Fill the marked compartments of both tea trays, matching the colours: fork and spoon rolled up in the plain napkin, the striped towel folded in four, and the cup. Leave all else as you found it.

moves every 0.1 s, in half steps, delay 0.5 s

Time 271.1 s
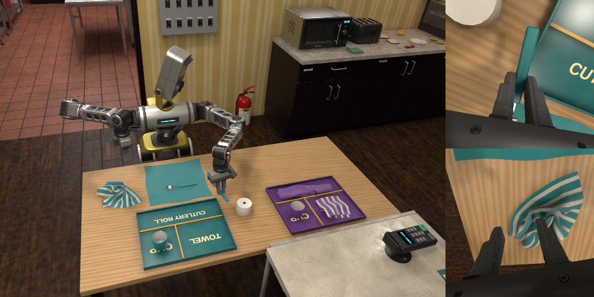C536 R395756573499600500543500410040e330711602 L505779544506599490415500448013e526734616

L459504516500468500500
L460504515500468500500
L460502515501468502500
L459502516501468502500
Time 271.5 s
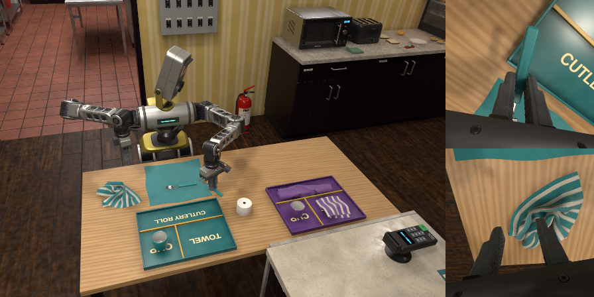C536 R395756573499600500543500410040e330711602 L495778548508599492432500427013e525733615

L460504518502468499500e482492492
L460504515502468499500e480490493
L460502515500468500500
L459502516500468500500
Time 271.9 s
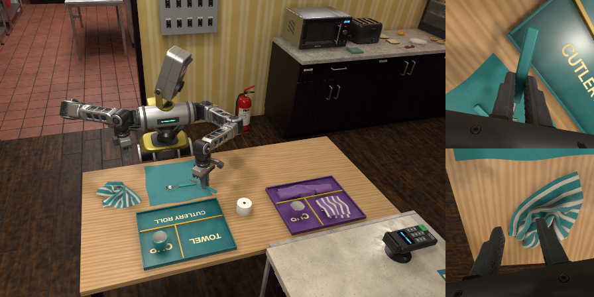C536 R395756573499600500543500410040e330711602 L488779551509599494449499414013e522733614

L459500516500468500500
L459502516500468500500
L460502515500468500500
L459508516500470500500
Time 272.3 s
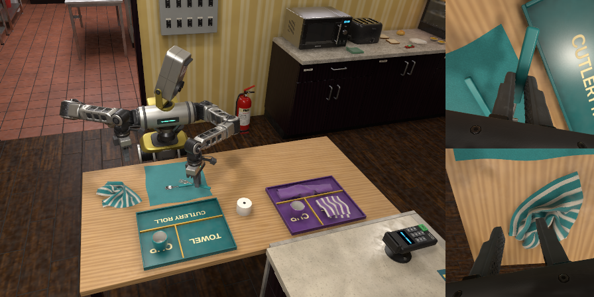C536 R395756573499600500543500410040e330711602 L479779554510599497471500404013e518731612

L460514518500470500500
L458524519500472500500
L459534521501474502500
L461540520501478502500e484510493
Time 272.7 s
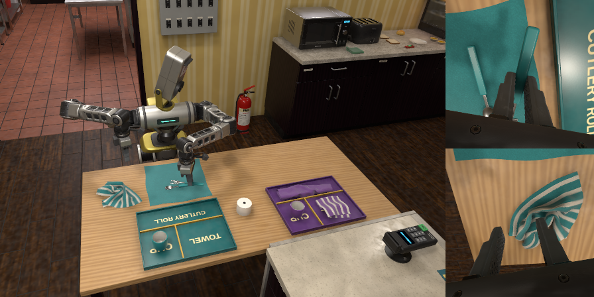C536 R395756573499600500543500410040e330711602 L470780558511599499495500400013e513731610

L464538518500480500500
L474526515500484500500
L483518510500490500500
hold
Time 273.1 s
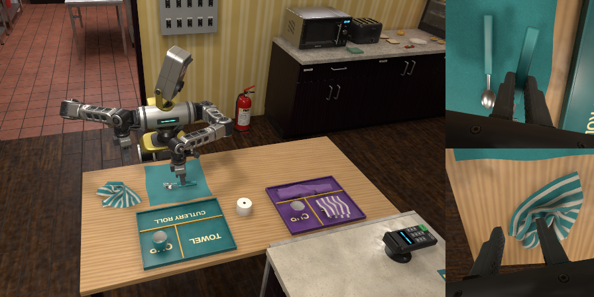C536 R395756573499600500543500410040e330711602 L461785562511599502517500401013e509733608

hold
L500500500
hold
hold
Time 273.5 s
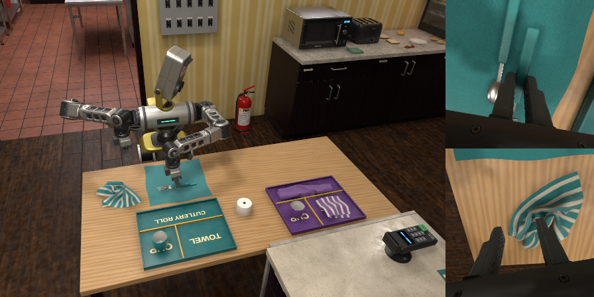C536 R395756573499600500543500410040e330711602 L455791565510599503528500404013e506735607

L500504500
L500508500
L500514500
L498518501498500501500
L498520501
L500520500
L500516500
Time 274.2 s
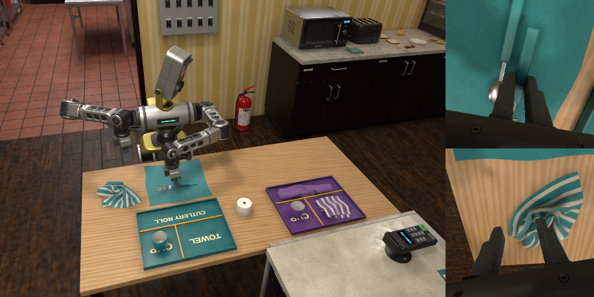C536 R395756573499600500543500410040e330711602 L454792565510599503529500404013e506735606

L500510500
L500504500
hold
hold
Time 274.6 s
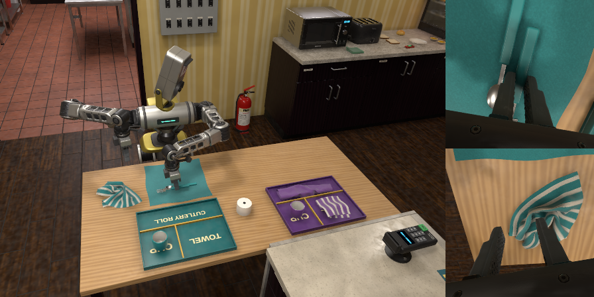C536 R395756573499600500543500410040e330711602 L454796565510599503529500404013e507738606

L500500500500500500510
L500500500500500500506
hold
hold
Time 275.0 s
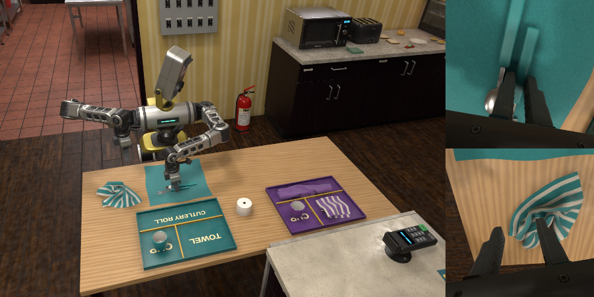C536 R395756573499600500543500410040e330711602 L454798565510599502529500404013e507738606

hold
hold
R505504497 L500494500
R509508492 L500488500
R517512486500502500500 L499478498
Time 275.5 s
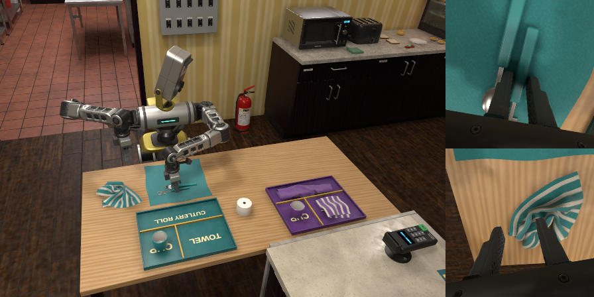C536 R395756573499600500543500410040e330711602 L454798565510599502529500404019e507738606

R526518481 L499470498
R535526476500502500500 L506468499501498502500
R542532472500504500500 L514474497
R551538469499506498500 L527484494499500503500
R557544466499506498495 L536492491499500503504
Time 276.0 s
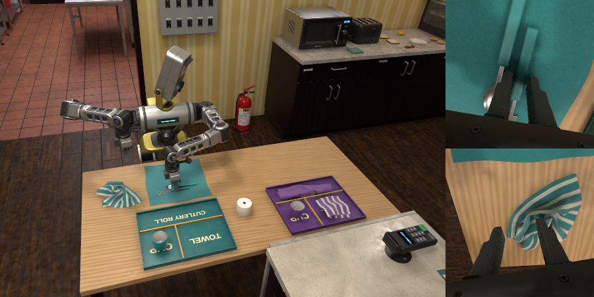C536 R398758571499600500543500410040e332711601 L454794565510599502529500404019e507737606

R560546464500506500500 L544498489500500504500
R560548464500506500500e562500463 L547502490498500505500e536498514
R561548466499508498500e564504467 L547502490498500505500
R561548466499508498500e564510467 L545502491498500505500
